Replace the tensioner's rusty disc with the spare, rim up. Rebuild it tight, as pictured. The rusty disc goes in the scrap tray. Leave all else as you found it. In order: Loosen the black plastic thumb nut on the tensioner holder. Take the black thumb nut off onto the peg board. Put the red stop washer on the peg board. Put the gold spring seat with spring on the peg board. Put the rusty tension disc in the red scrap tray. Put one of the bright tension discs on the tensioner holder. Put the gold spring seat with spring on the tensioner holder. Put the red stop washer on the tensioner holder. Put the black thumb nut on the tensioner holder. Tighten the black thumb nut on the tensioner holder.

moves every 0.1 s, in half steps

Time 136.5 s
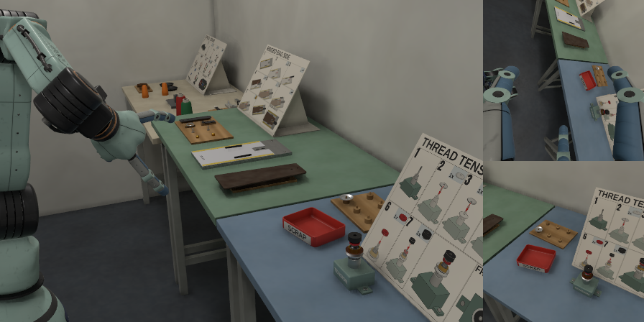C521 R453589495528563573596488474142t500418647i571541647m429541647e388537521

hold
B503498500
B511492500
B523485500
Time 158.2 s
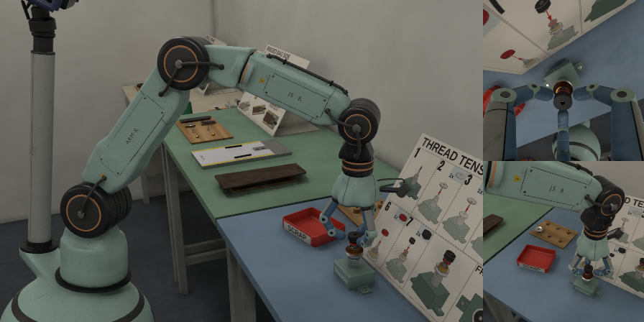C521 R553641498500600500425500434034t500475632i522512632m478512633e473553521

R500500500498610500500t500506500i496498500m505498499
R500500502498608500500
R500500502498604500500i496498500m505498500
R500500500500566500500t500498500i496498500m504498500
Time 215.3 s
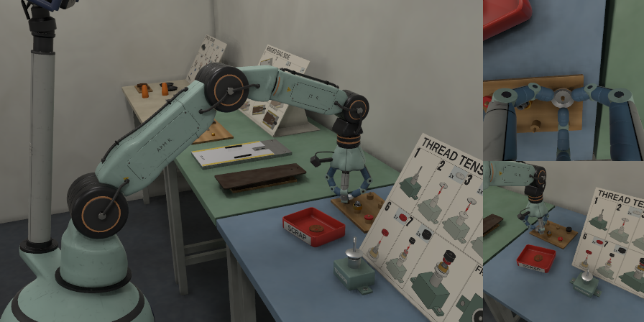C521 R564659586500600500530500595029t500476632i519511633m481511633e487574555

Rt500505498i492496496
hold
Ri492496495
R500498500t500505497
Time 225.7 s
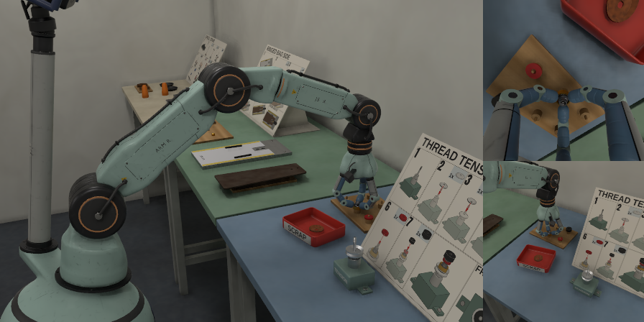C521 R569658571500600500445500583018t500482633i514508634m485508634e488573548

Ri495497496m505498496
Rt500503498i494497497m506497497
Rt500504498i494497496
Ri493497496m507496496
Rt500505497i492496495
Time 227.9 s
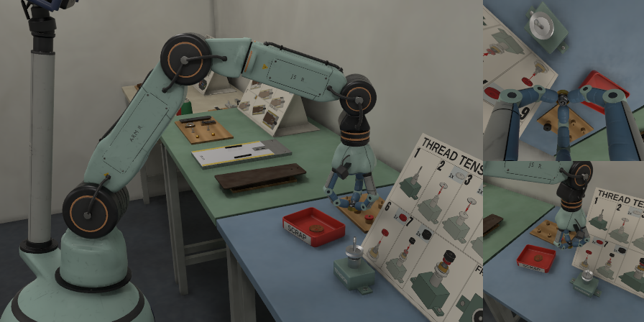C521 R556635522501600500445500583017t500482633i514507633m486508633e472552529

R487486398
R490490410
R493494424
R494496446
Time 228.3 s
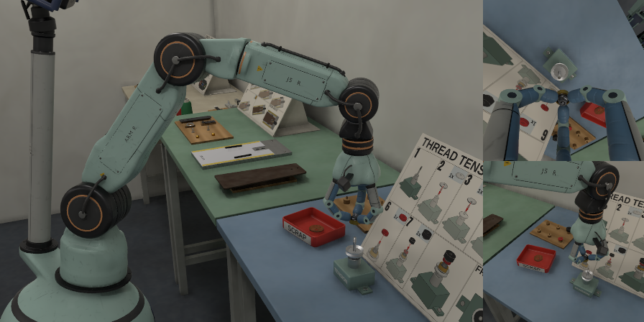C521 R554633502500600500444500583017t500482633i514507633m486508633e471551523

R497498468500500500500
R499498486
hold
hold
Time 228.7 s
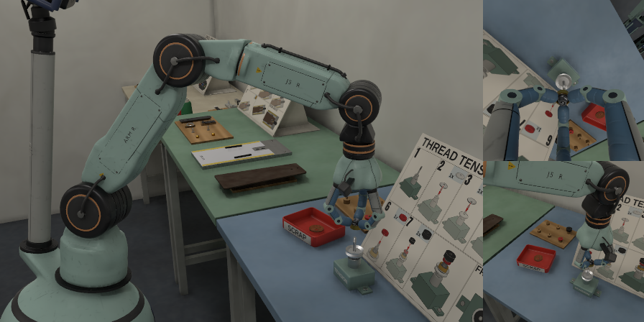C521 R553632498500600500444500583017t500482633i514507633m486508633e471552521

hold
hold
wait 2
R498510502i488495492m510493493
R498520502
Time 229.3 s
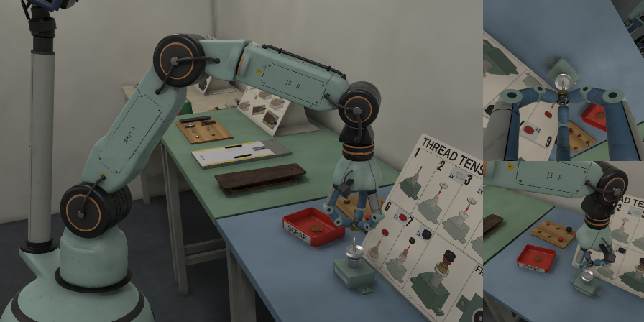C521 R553634498500600500444500583017t500482633i514507633m486508633e471552521

R498524502
R498524500
R500520500
R500514500
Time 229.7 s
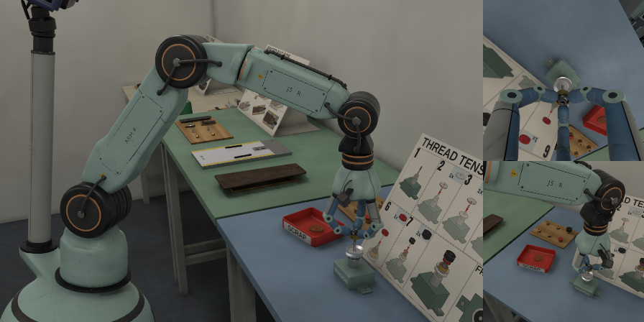C521 R553638498500600500444500583017t500482633i514507633m486508633e472552521

R500516500
R500520500
R500524500
R500524500
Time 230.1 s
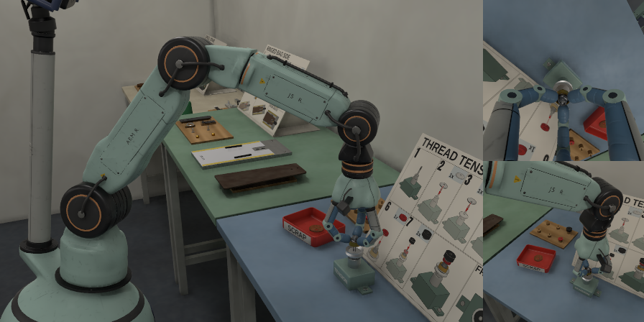C521 R553642499500600500444500583017t500482633i514507633m486508633e473553521

R500522500
R500518500
R500510500
hold
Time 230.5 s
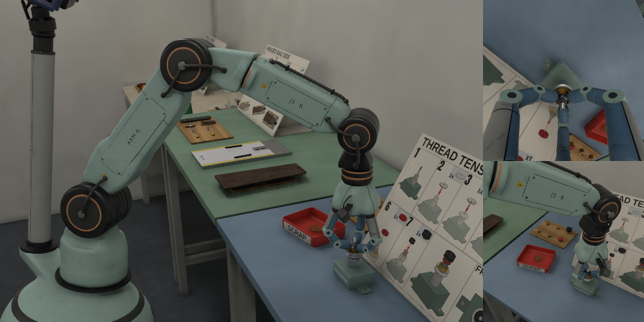C521 R553646499500600500444500583017t500482633i514507633m486508633e474554521

hold
Rt500506497i491497495m508495495
Rt500502499i497499499m503498499
Rt500499500i501500500m499500500
Rt500496500i503502500m497502500
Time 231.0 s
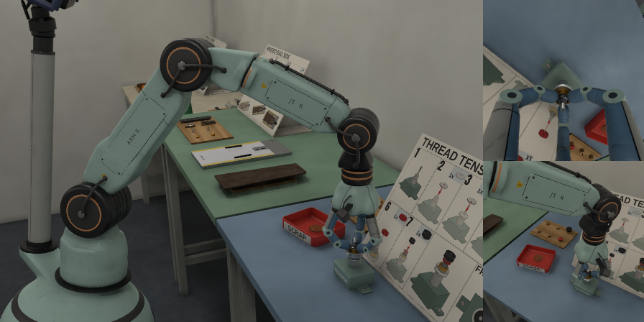C521 R553646499500600500445500583018t500482633i514508633m486508633e474554521

Rt500494500i505503500m495503500
Ri506504500m494504500
hold
hold
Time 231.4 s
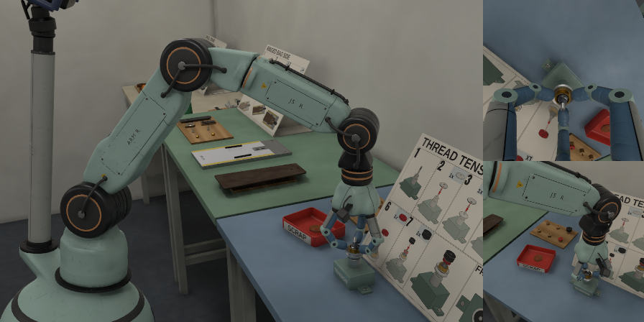C521 R553646499500600500445500583031t500476633i520512633m480512633e474554521

hold
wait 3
R500490500
R500476500
R500456500
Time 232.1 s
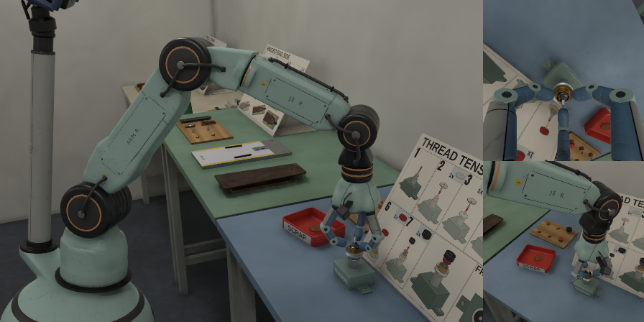C521 R553644499500600500444500583032t500476633i521512633m479512633e474553521

R499444506t500501500i499500500m501500500
R498454537
R498474572
R499492595
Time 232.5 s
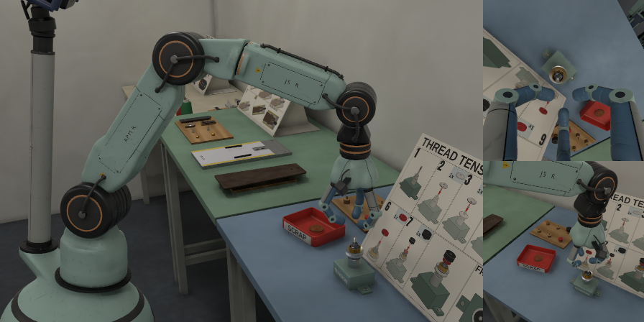C521 R553634506501600500444501583030t500477633i520512633m480512633e470551525

R500506607
R506516607
R514524604
R521528602
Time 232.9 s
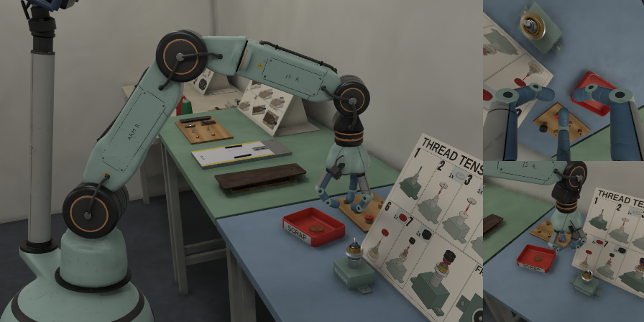C521 R554637529500600499444501583030t500477633i520512633m480512633e471552532

R528528596
R545530590
R562532582500500500500
R567538567
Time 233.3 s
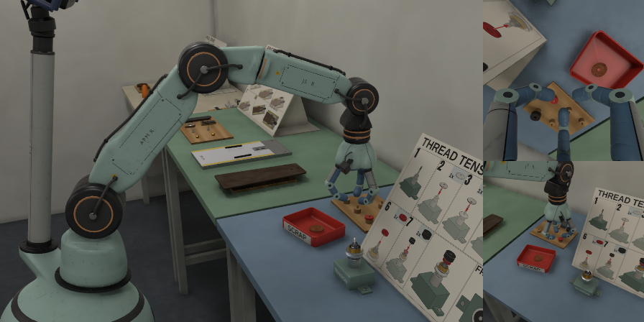C521 R564643549500600499445501583030t500477633i520512633m480512633e480561539

R558540548
R540532530
R522524515
R507514505
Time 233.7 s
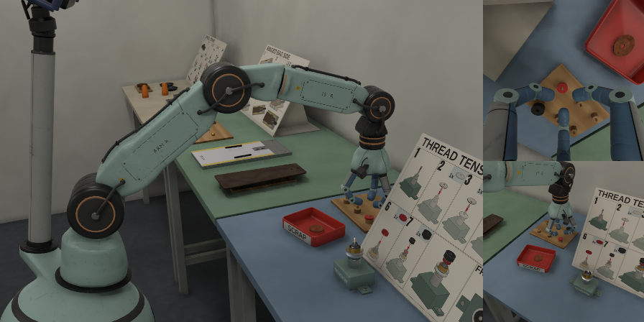C521 R573650557499600499445500583030t500477633i520512633m480512633e489571542

R502504500
hold
R500500500
hold
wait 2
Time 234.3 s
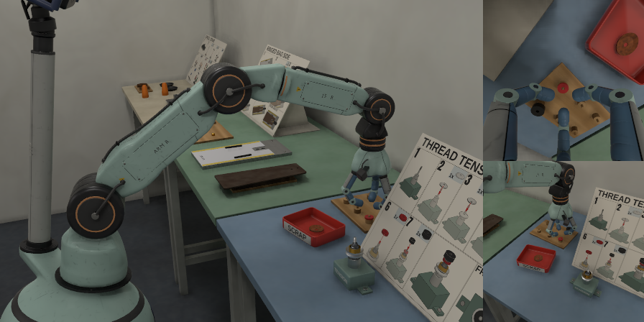C521 R573651557500600500445500583030t500477633i520512633m480512633e489571542

R500508500
R500518500
R500530500
R500538500
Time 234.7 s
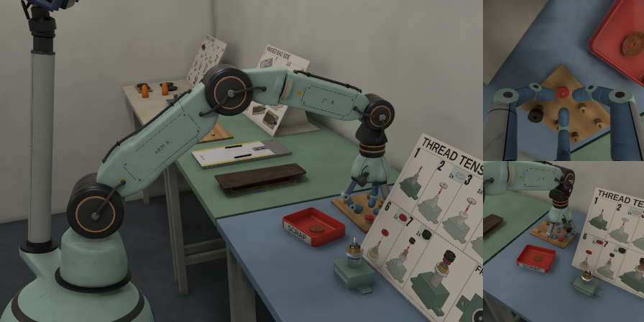C521 R573656557500600500445500583030t500477633i520512633m480512633e490572542

R500530500502500500500
R500520500
R500510500
hold
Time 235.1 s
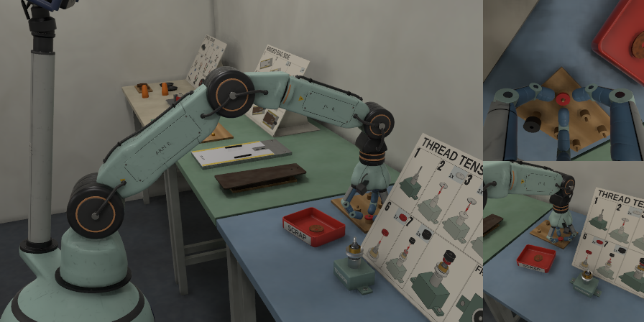C521 R573660557500600500445500583030t500477633i520512633m480512633e491574542

hold
Rt500505500i496497500m505497500
hold
Rt500504500i495497500m505497500
Rt500504500i495497500m505497500
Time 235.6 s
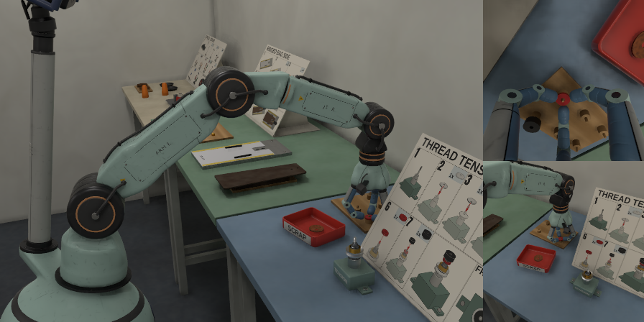C521 R573660557500600500445500583020t500481633i516509633m485509633e491574542

Ri495497500m505497500
Rt500504500i495497500m505497500
Rt500501499i497499498m503498498
Rt500502497i495497495m505497495
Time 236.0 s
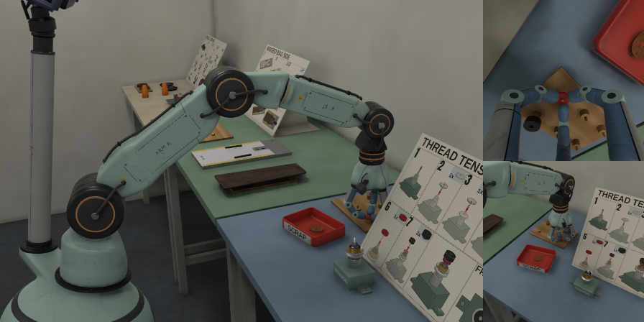C521 R573659557500600500445500583015t500483634i513508634m487508634e491573542

hold
Rt500503497
Rt500504498i495497497m506497496
hold
Rt500505497i493496496m507496495
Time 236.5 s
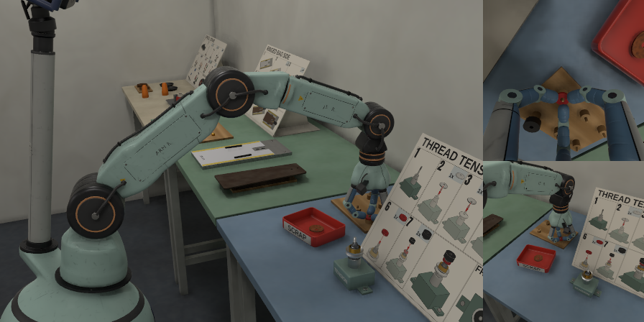C521 R573660557500600500445500583015t500483632i513507632m487508633e491574542

R500500500
R500492500t500506497i492496495m508495494
R500484500
R500470500
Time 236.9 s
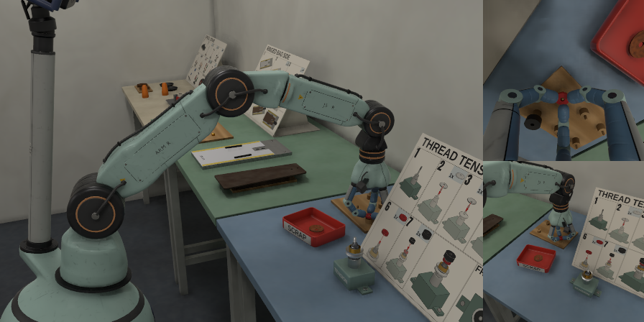C521 R573658557500600500445500583015t500483632i513507633m487508633e490573542

R498460498
R479450488
R459448474
R443452458
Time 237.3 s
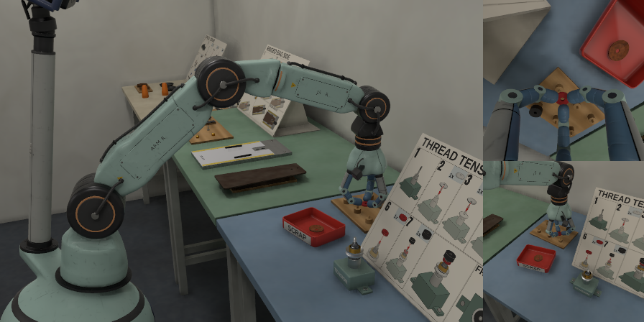C521 R569648554500600501445500583015t500483633i513507633m487508633e485566541

R434458445
R435464433
R446468424
R462472416
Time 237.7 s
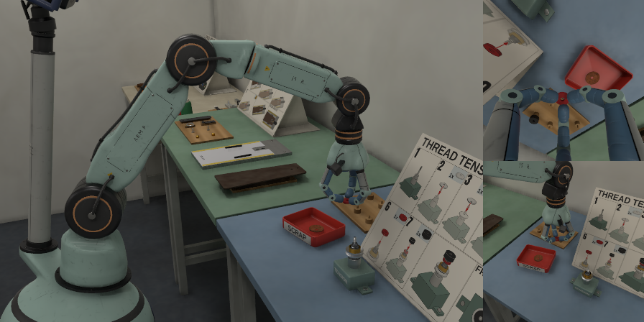C521 R557641543501600501445500583015t500483633i513507633m487508633e472553535

R476474411
R485478409
R493482407
R501488405
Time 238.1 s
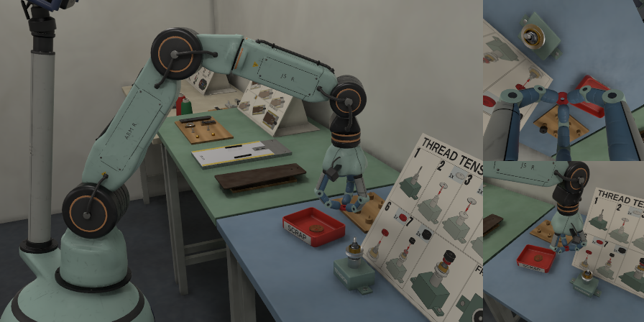C521 R552635521501600501445500583015t500483633i513507633m487508633e468550529

R505492406
R505496417
R507498431
R505498450
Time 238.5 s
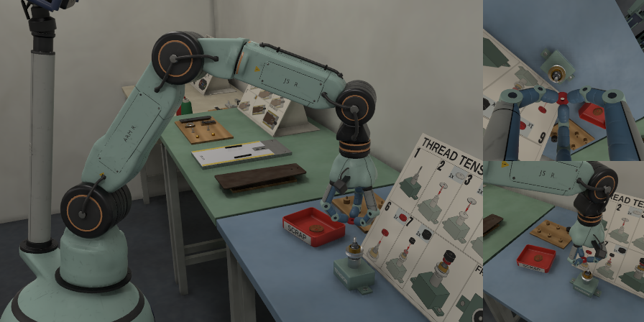C521 R553634503500600501444500583015t500483633i513507633m487508633e471551523

R505500468
R503500485
hold
hold
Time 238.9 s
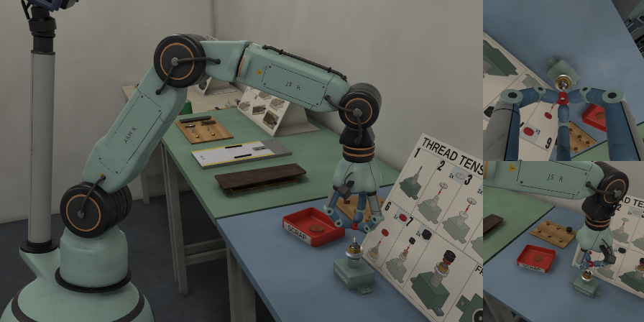C521 R553634498500600500445500583015t500483633i513507633m487508633e472552521

hold
hold
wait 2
R498512502
R499522504
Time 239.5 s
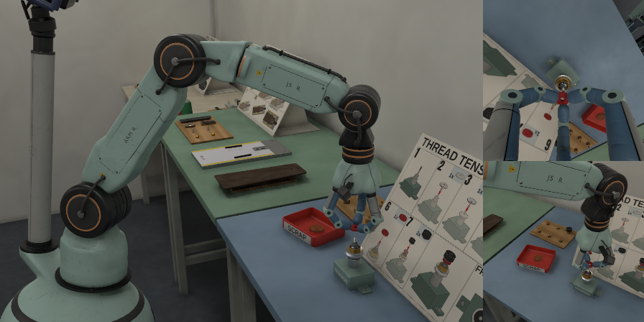C521 R553635498500600500445500583015t500483633i513507633m487508633e472552521

R499526504
R500524502
R500520500t500506496i493495495m507494494
R498516500
